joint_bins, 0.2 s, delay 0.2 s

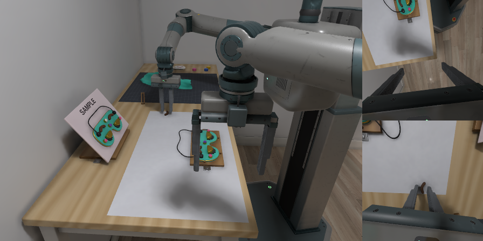R joints 103 44 -116 116 -89 71 -1, 536 -225 26, 0 0 -100, 95 -31 0, 30. L joints 125 74 -113 121 -77 94 -57, 457 424 183, 0 0 -100, -97 24 0, 128. Torso joints 621. Base. Camera 621 823 516, -13 -88 -47, -99 15 0

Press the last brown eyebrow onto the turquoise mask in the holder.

127 128 128 128 127 128 128 59 128 128 128 128 128 128 128 255 128 128 128 128
